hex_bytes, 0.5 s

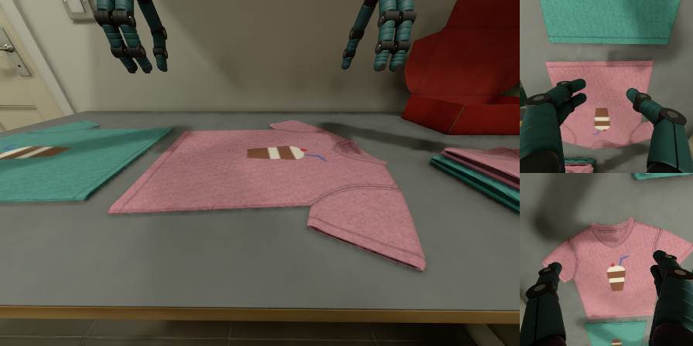R 188 -10 372, -1 100 0, 0 0 -100, 126, tips 0 -75 146, 12 74 147, -12 74 147. L -185 -8 349, 0 100 0, 0 0 100, 58, tips 0 38 145, 12 -37 146, -12 -37 146. Base. Head 0 31. Camera 161, 0 52 85, 100 0 0

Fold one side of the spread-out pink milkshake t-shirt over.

7FF7518808008007E42F58008C27F980072D7F980072D7F97FD8AF87E7FF7FF7E58A3800800800800800800800800800800800800800800
